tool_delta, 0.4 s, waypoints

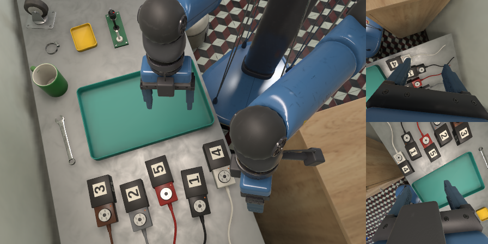R -30 614 245, 1 97 -24, -100 2 3, 79. L 150 603 56, 21 95 -25, -21 -20 -96, 74. Camera 916, 0 95 31, 100 0 0

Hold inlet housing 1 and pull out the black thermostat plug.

R541479485503506489500 L472525474487502549500
